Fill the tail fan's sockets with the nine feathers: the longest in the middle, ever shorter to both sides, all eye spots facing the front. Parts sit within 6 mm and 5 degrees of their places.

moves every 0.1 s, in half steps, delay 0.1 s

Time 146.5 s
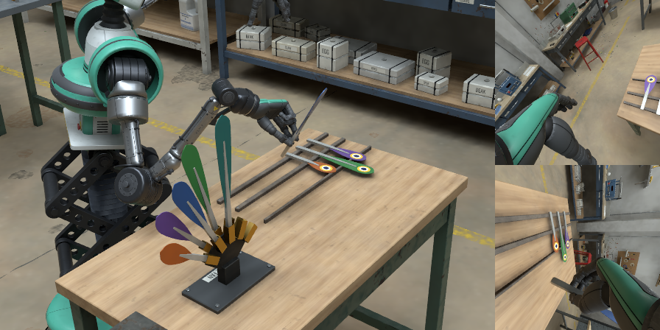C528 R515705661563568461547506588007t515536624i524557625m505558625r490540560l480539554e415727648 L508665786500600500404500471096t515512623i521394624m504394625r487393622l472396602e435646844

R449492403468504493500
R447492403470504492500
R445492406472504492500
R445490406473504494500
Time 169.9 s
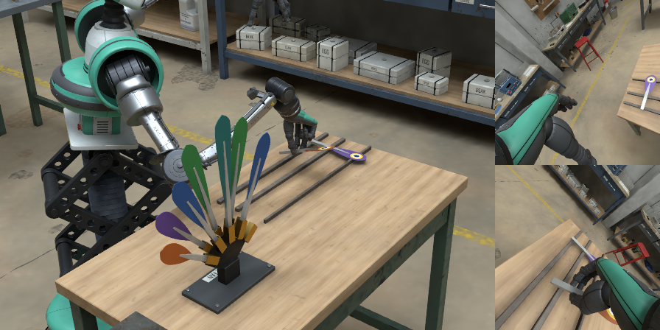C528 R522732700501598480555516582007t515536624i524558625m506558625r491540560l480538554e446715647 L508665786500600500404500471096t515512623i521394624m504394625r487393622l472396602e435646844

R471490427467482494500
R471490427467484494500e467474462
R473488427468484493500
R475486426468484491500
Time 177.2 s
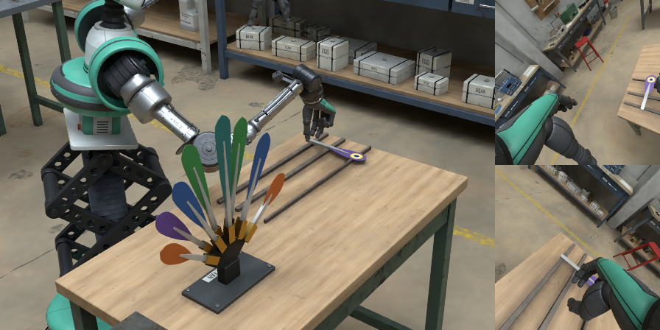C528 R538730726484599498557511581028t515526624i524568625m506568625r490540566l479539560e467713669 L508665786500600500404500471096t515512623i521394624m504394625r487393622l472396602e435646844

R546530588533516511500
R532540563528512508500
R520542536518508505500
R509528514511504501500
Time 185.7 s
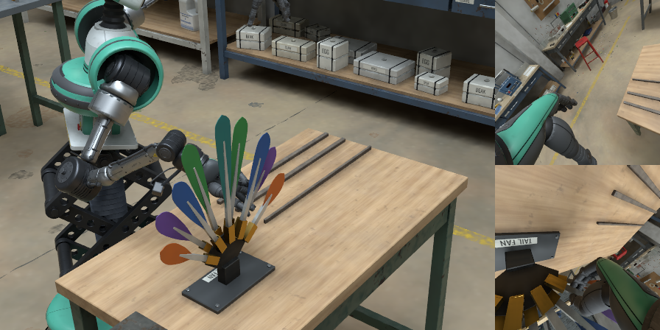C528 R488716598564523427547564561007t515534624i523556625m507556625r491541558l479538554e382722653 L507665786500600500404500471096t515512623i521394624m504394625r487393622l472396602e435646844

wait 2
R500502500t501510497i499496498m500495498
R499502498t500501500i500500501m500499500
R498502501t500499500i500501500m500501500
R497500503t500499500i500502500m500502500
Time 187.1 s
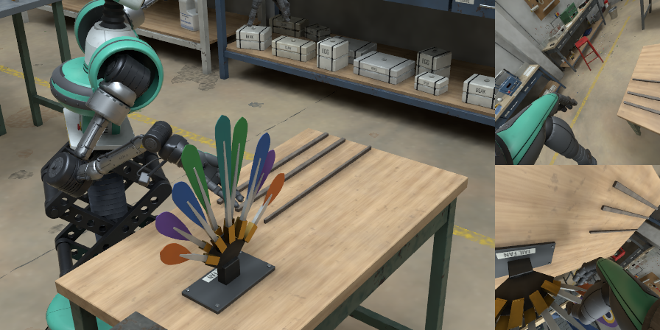C528 R477711609564523427547564561042t515518624i523575626m506576626r490541561l479538557e372722661 L507665786500600500404500471096t515512623i521394624m504394625r487393622l472396602e435646844

R474472531i501501500r500500502
R482480522r500500502e493502513
R490488509r500500502l500501501
Rr500500502
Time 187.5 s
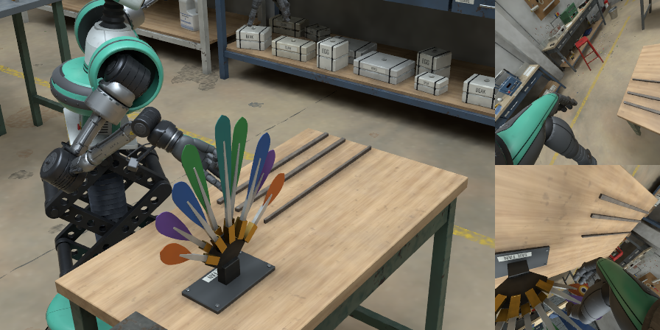C528 R472706615564523427547564561043t515518624i524576626m506576626r490541564l479538559e370722664 L507665786500600500404500471096t515512623i521394624m504394625r487393622l472396602e435646844

hold
Rr500499501
hold
hold
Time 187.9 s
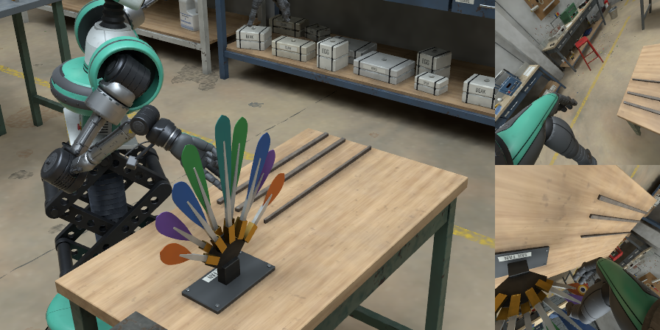C528 R472705614564523427547564561043t515518624i524576626m506576626r490540566l478539559e370721664 L508665786500600500404500471096t515512623i521394624m504394625r487393622l472396602e435646844

hold
hold
hold
hold
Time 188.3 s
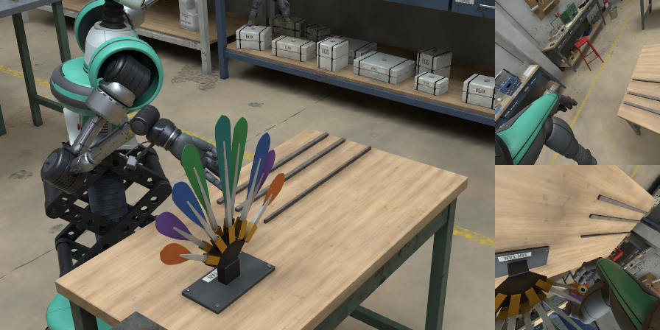C528 R472705614564523427547564561043t515518624i524576626m506576626r490540566l479539559e370721664 L508665786500600500404500471096t515512623i521394624m504394625r487393622l472396602e435646844

hold
hold
hold
hold
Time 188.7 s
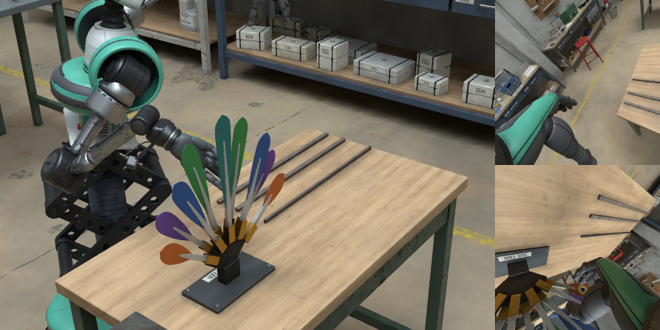C528 R472705614564523427547564561043t515518624i524576626m506576626r490540566l479539559e370721664 L508665786500600500404500471096t515512623i521394624m504394625r487393622l472396602e435646844

done
